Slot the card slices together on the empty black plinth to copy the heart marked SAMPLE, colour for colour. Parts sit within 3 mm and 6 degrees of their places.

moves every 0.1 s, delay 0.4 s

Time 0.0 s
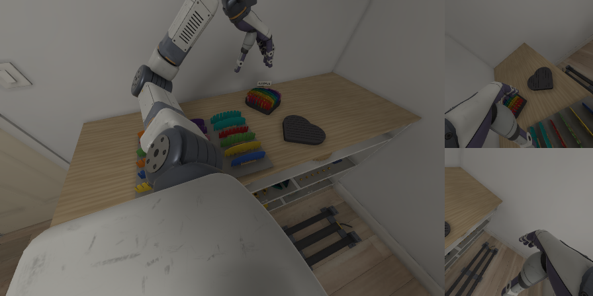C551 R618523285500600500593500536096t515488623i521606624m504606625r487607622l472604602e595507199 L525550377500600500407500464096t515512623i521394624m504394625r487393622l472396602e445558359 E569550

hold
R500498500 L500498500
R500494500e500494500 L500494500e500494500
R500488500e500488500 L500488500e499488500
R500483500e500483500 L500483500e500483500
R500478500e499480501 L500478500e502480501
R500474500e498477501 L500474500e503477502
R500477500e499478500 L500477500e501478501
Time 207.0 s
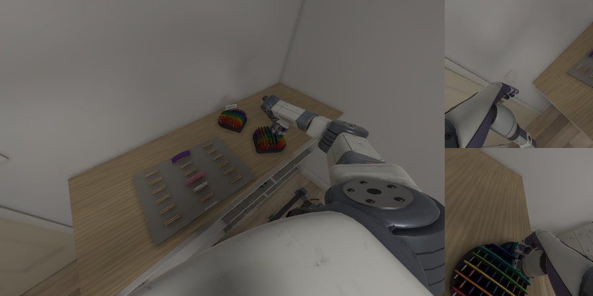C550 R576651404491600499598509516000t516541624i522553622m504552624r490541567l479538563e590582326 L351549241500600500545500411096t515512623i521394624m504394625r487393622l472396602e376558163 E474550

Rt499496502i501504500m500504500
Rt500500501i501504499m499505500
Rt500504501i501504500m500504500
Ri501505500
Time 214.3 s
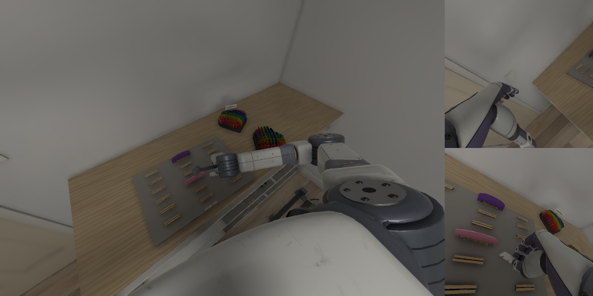C550 R499648342498600498486502599000t516540624i521552622m505552623r490541567l479538563e586591324 L351549241500600500545500411096t515512623i521394624m504394625r487393622l472396602e376558163 E474550

R551494533499526500500e520482493
R551494533499526500500
R551494534499526500500
R551495533499526500500
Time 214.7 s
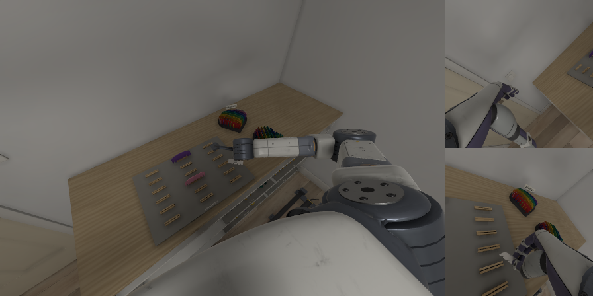C550 R521646356496600497525504597000t516540624i521552622m505552623r490541567l479538563e598583320 L351549241500600500545500411096t515512623i521394624m504394625r487393622l472396602e376558163 E474550

R552494533499526500500
R551494533499525500500
R551494533499525500500
R552494533499526500500e500492503
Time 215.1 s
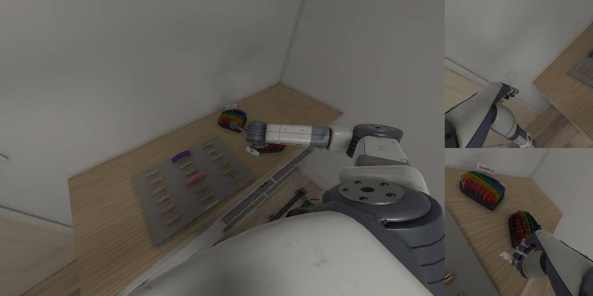C550 R547643373494600497565506576000t516540624i521552622m505552623r490541567l479538563e605576317 L351549241500600500545500411096t515512623i521394624m504394625r487393622l472396602e376558163 E474550

R551494533499526501500
R549495533499525500500
R544503528499523500500
R536512522499519500500
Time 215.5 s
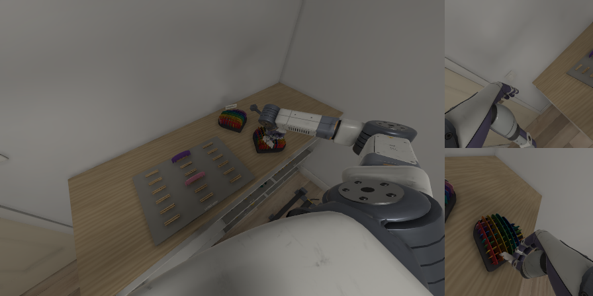C550 R566641385492600497586508550000t516540624i521552622m505552623r490541567l479538563e607573317 L351549241500600500545500411096t515512623i521394624m504394625r487393622l472396602e376558163 E474550

R526515517500514500500
R516514511500509499500
R507508505500505499500
hold
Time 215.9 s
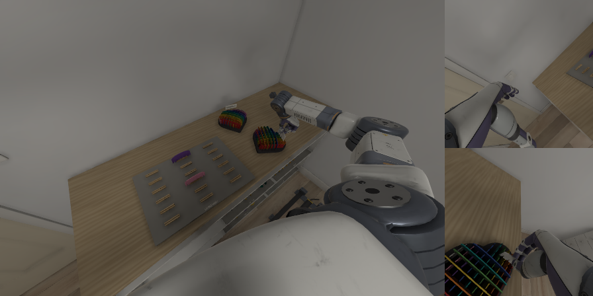C550 R586642398490599498598510517000t516540624i521552622m505552623r490541567l479538563e602575320 L351549241500600500545500411096t515512623i521394624m504394625r487393622l472396602e376558163 E474550

R500500500
hold
hold
R499502500501497499500
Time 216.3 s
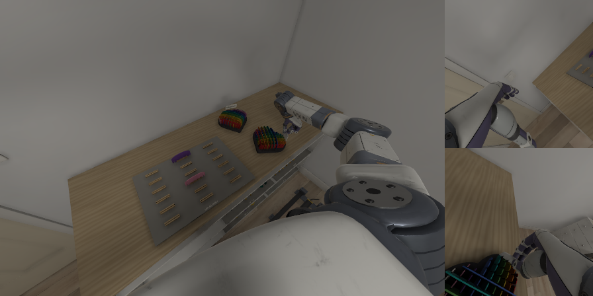C551 R590645400490600499599510508000t516540624i521552622m505552623r490541567l479538563e598577322 L351549241500600500545500411096t515512623i521394624m504394625r487393622l472396602e376558163 E474550

R499505499503495499500
R500506499502496499500
R500505499
R500505500
R500506500
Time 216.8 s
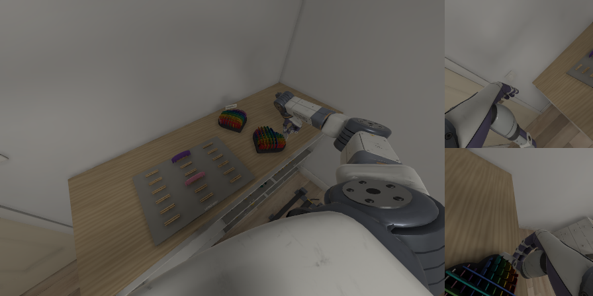C551 R590646401491600500599509511000t516540624i521552622m505552623r490541567l479538563e599577321 L351549241500600500545500411096t515512623i521394624m504394625r487393622l472396602e376558163 E474550

R500506500
R499506500
R500506500
R500506500
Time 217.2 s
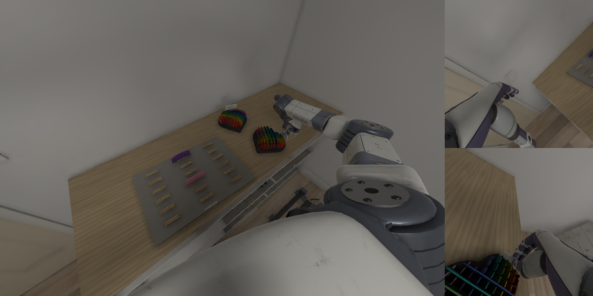C550 R590649400492600501599508514000t516540624i521552622m505552623r490541567l479538563e599578321 L351549241500600500545500411096t515512623i521394624m504394625r487393622l472396602e376558163 E474550

R500506500
R500506500
R500505500
R500505500
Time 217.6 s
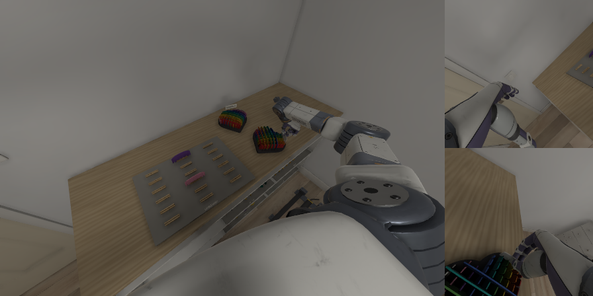C550 R590651400492600501599508514000t516540624i521552622m505552623r490541567l479538563e598579322 L351549241500600500545500411096t515512623i521394624m504394625r487393622l472396602e376558163 E474550

R500505500
hold
hold
hold
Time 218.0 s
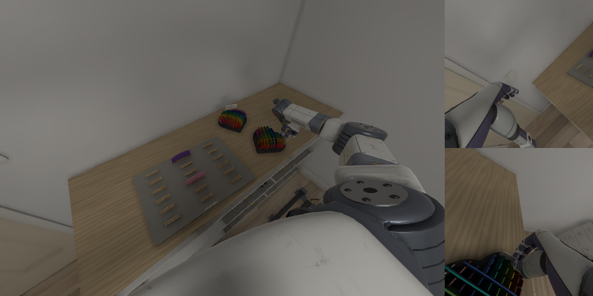C551 R590654400492600501599508514000t516540624i521552622m505552623r490541567l479538563e598580322 L351549241500600500545500411096t515512623i521394624m504394625r487393622l472396602e376558163 E474550

Rt499496500i500504500m500504500
Rt499494500i499504500m501504500
Rt499494499i499504500m501504500
Rt499496500i499504500m501504500
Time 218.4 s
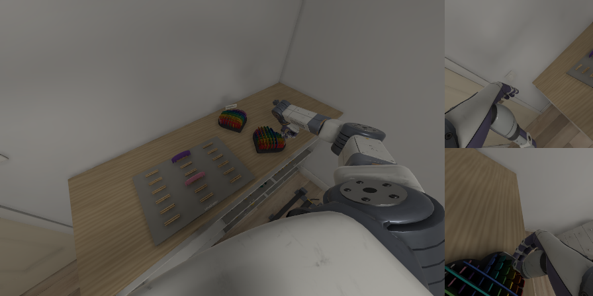C550 R590655400492600501599508514000t516540624i521552622m505552623r490541567l479538563e597581322 L351549241500600500545500411096t515512623i521394624m504394625r487393622l472396602e376558163 E474550

Rt500500501i500506501m499505500
Ri501508502m499506501
Rm499507502
Rt500501500m499506502
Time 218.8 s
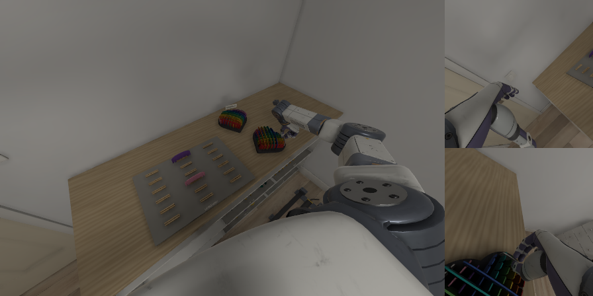C550 R590655400492600501599508514006t515534623i521556622m506556623r490541567l479538563e597581322 L351549241500600500545500411096t515512623i521394624m504394625r487393622l472396602e376558163 E474550

Ri500502501
hold
hold
R500492500
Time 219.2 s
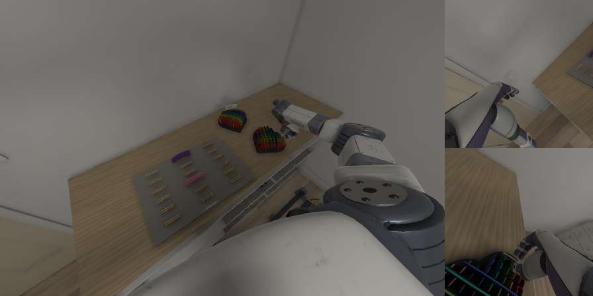C550 R590655400492600501599508514014t515535625i521564624m505563625r490541567l479538563e597581322 L351549241500600500545500411096t515512623i521394624m504394625r487393622l472396602e376558163 E474550

R498485499500499500500
R486482493500492500500
R472485485501484500500
R457492477501478499500e514489492
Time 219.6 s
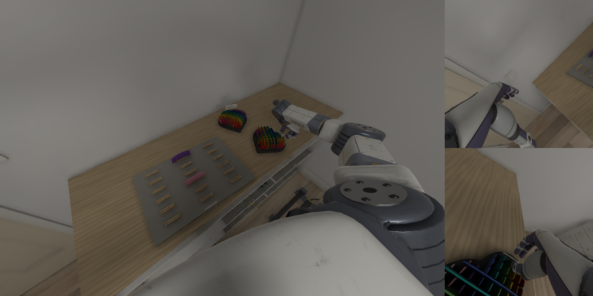C551 R590652400492600501599508514015t515535624i521566625m504566625r490541567l479538563e598580321 L351549241500600500545500411096t515512623i521394624m504394625r487393622l472396602e376558163 E474550

R447499472501475499500
R441501470501473500500
R442502470500473499500
R442502470500472499500
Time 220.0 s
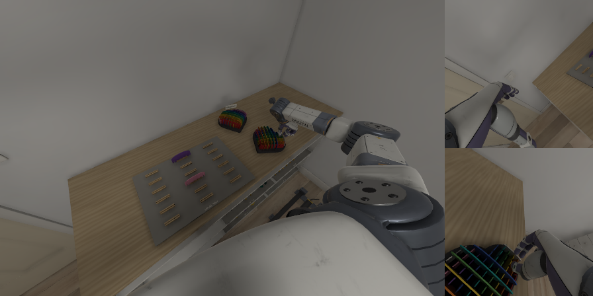C550 R579648394493600500594507534015t515535624i521566625m504566625r490541567l479538563e603576319 L351549241500600500545500411096t515512623i521394624m504394625r487393622l472396602e376558163 E474550

R441502470500472500500
R441502470501472500500
R442501470501473500500e487509507
R441502469501473499500e483510510
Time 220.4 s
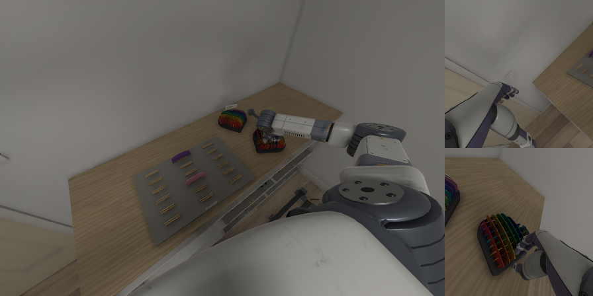C551 R554648381495600499572505569015t515535624i521566625m504566625r490541567l479538563e604578317 L351549241500600500545500411096t515512623i521394624m504394625r487393622l472396602e376558163 E474550

R442501471501473499500
R442502470500473500500
R442502470500472500500
R442502470501472500500e472514510
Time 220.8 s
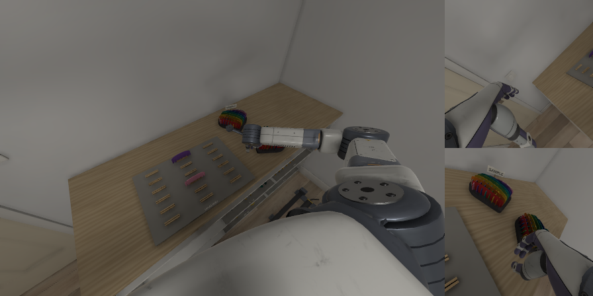C550 R528649368496600499538503593015t515535624i521566625m504566625r490541567l479538563e598582321 L351549241500600500545500411096t515512623i521394624m504394625r487393622l472396602e376558163 E474550

R442501470501473499500e468513511
R442501470501473499500e466513510
R443502470501473500500e465511509
R446501472501475500500e465509509
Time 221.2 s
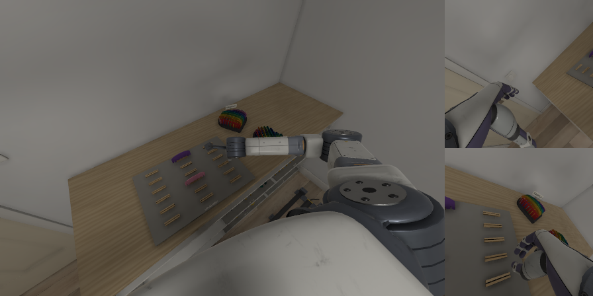C550 R502649355498600498497502600015t515535624i521566625m504566625r490541567l479538563e587589325 L351549241500600500545500411096t515512623i521394624m504394625r487393622l472396602e376558163 E474550

R453501476501478500500e468507507
R465501482500484500500e475504504
R476500487500490500500e482502503
R488500493500495500500
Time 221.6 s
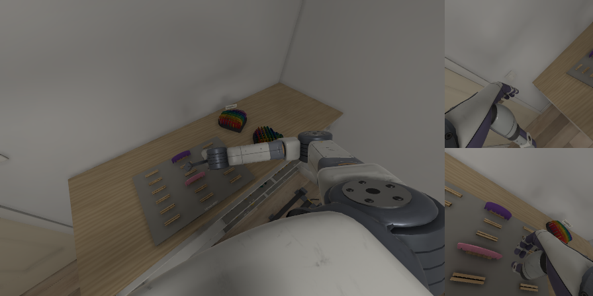C550 R478650342500600500458500591015t515535624i521566625m504566625r490541567l479538563e571594329 L351549241500600500545500411096t515512623i521394624m504394625r487393622l472396602e376558163 E474550

hold
hold
hold
hold
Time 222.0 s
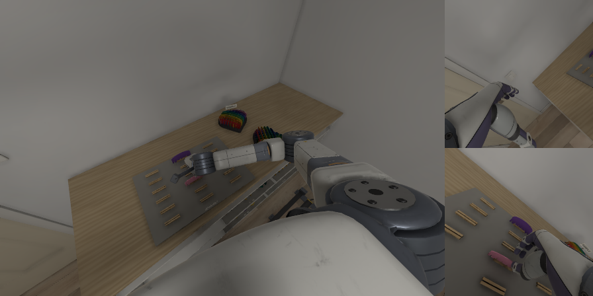C550 R466650336501600500443500582015t515535624i521566625m504566625r490541567l479538563e562595330 L351550241500600500545500411096t515512623i521394624m504394625r487393622l472396602e376558163 E474550

R500503500500500501500
R500506501
R500511501
R500513500
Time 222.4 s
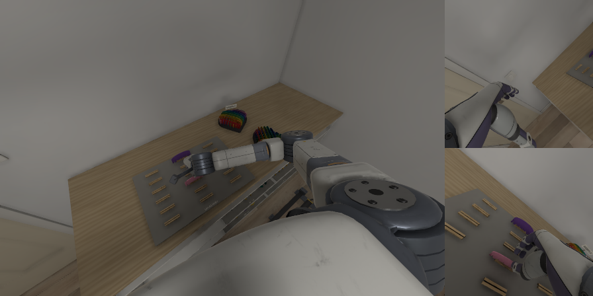C550 R466650336500600500443500582015t515535624i521566625m504566625r490541567l479538563e562595330 L351549241500600500545500411096t515512623i521394624m504394625r487393622l472396602e376558163 E474550

R499512500
R499510501
hold
hold
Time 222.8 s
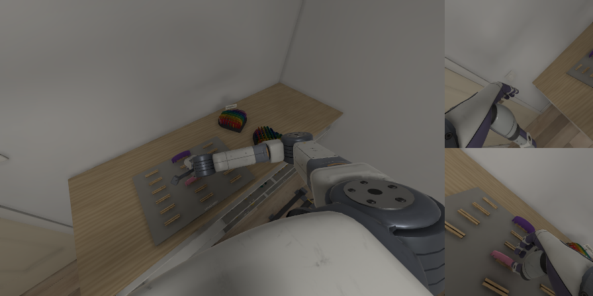C551 R466654336500600500442500582015t515535624i521566625m504566625r490541567l479538563e563597329 L351549241500600500545500411096t515512623i521394624m504394625r487393622l472396602e376558163 E474550

hold
R500500501t501508499i501496500m500496501
Ri500494499
Ri500493499m500495500
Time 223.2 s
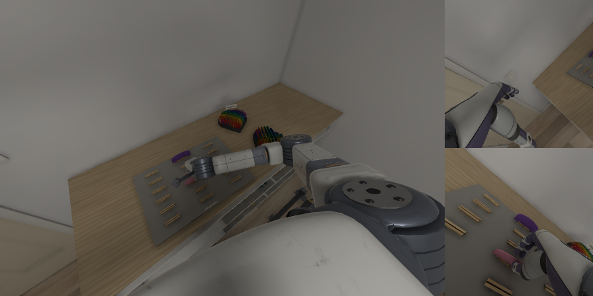C550 R466657336500600500443500582015t515535624i521566625m504566625r490541567l479538563e563598328 L351549241500600500545500411096t515512623i521394624m504394625r487393622l472396602e376558163 E474550

R500500500i500493498m500494499
Rt500504498i500493498m500494498
Rt500505498i499493498m500494498
Ri499494498m500494498
Rt500507498i499494498m500495499
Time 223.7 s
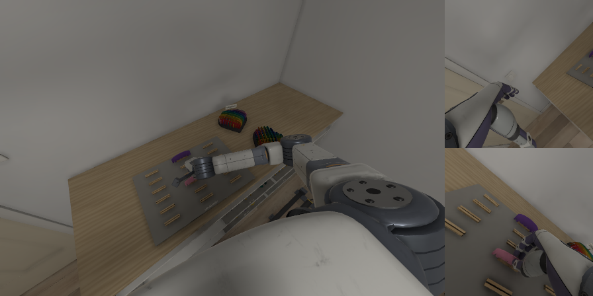C550 R466657336500600500443500582003t516541624i521558624m504560626r490541567l479538563e563598329 L351549241500600500545500411096t515512623i521394624m504394625r487393622l472396602e376558163 E474550

Rt501508497i499493497m500494499
Rt501509496i500492496m501494498
Rt501511496m501493497
Rt502513496i500492497m501493496
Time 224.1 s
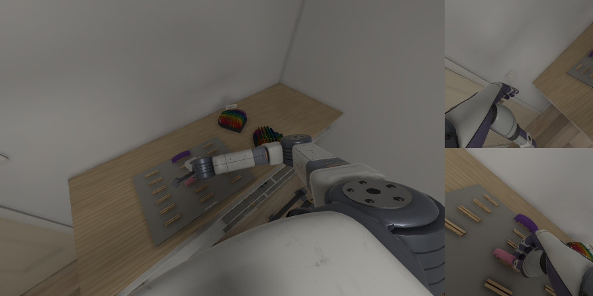C551 R466657336500600500443500582000t515541624i521555623m504555625r490541567l479538563e563598328 L351549241500600500545500411096t515512623i521394624m504394625r487393622l472396602e376558163 E474550

R500499500
R500492500
R502485501499502500500
R513481507499508500500
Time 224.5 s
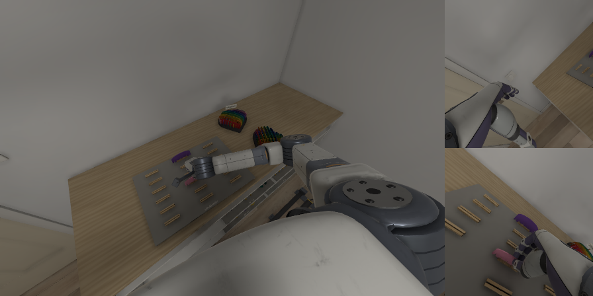C550 R466657336500600500443500582000t516541624i522553622m505553625r490541567l479538563e562598328 L351549241500600500545500411096t515512623i521394624m504394625r487393622l472396602e376558163 E474550

R527481515499516500500e518491502
R542485523499522501500e528489499
R553491528499526501500e535489495
R557493529498528500500e536489492
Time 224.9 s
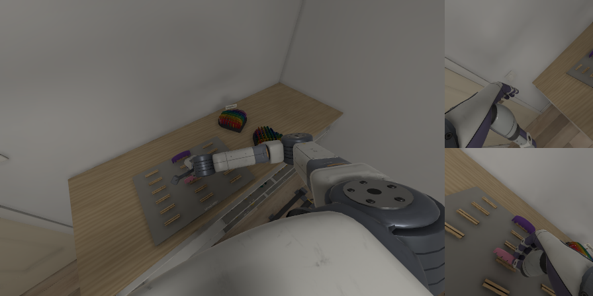C550 R468652337500600500447500585000t516541624i522553623m505553624r490541567l479538563e564597329 L351549241500600500545500411096t515512623i521394624m504394625r487393622l472396602e376558163 E474550

R557493531498528500500e534487492
R557493530499528500500e532485492
R558493531499528500500e530484491
R556493531498528500500e528485491
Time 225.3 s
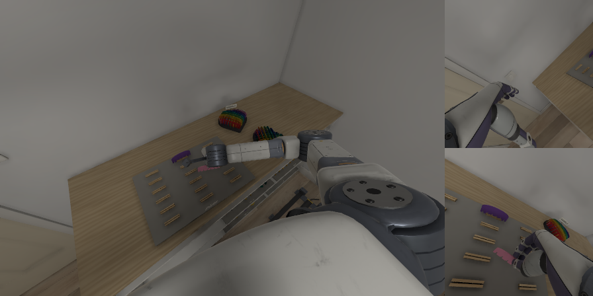C551 R489646349498600498482502598000t516541624i522553623m505553624r490541567l479538563e578592327 L351549241500600500545500411096t515512623i521394624m504394625r487393622l472396602e376558163 E474550

R557493531498528500500e524485492
R558493531499528500500e522484492
R558492531499528500500e519484492
R557493530499528500500e516486493
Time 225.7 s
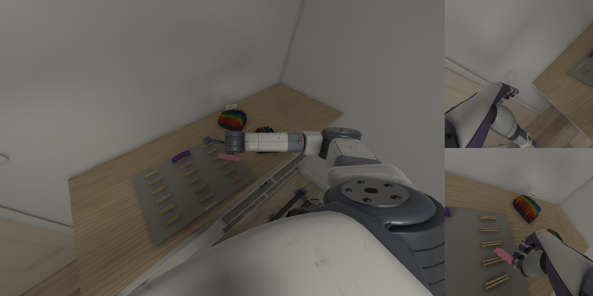C550 R514643362496600497524504597000t516541624i522553623m505553624r490541567l479538563e592585324 L351550241500600500545500411096t515512623i521394624m504394625r487393622l472396602e376558163 E474550

R557493530499528500500
R557492531498528500500
R557492531498528500500
R558492531499529500500
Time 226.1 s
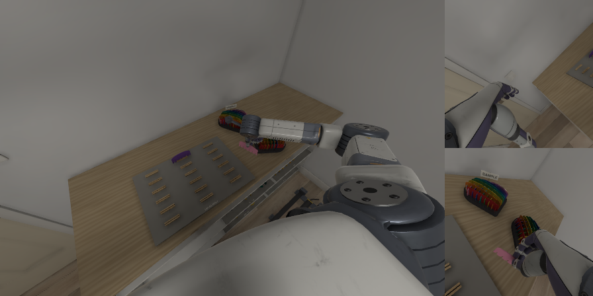C550 R539640376494600497562506578000t516541624i522553623m505553624r490541567l479538563e601578320 L351549241500600500545500411096t515512623i521394624m504394625r487393622l472396602e376558163 E474550

R556494530499528500500
R550502527499525500500e493499507
R542511522499522500500
R531514517500517500500
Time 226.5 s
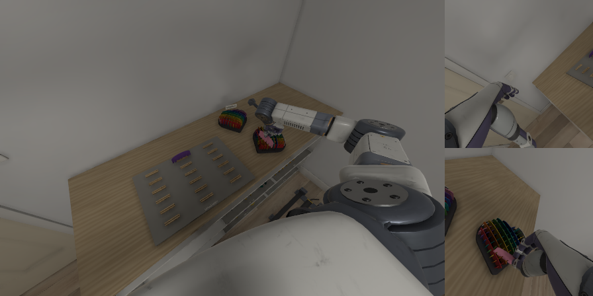C550 R568636391491600498591509540000t516541624i522553623m505553624r490541567l479538563e603575319 L351549241500600500545500411096t515512623i521394624m504394625r487393622l472396602e376558163 E474550

R519514511500511500500
R509509505500505499500
hold
hold
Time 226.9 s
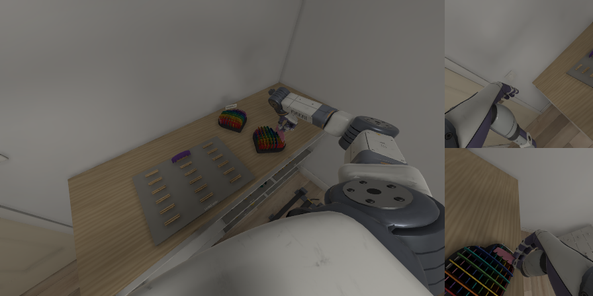C551 R583640399490599499599510513000t516541624i522553623m505553624r490541567l479538563e599576322 L351549241500600500545500411096t515512623i521394624m504394625r487393622l472396602e376558163 E474550

hold
hold
R500502500501496498500
R500504500502494496500
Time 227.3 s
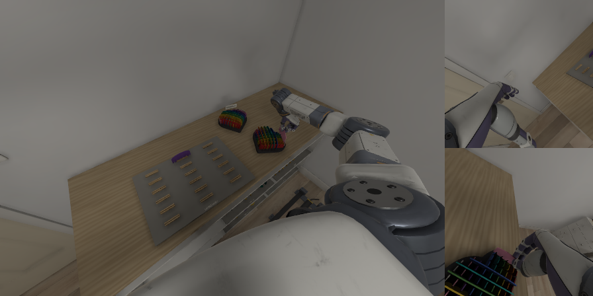C550 R585642400490600499599510509000t516541624i522553623m505553624r490541567l479538563e598577323 L351549241500600500545500411096t515512623i521394624m504394625r487393622l472396602e376558163 E474550

R499504499501496497500
R499505499
R500506500
R500506500
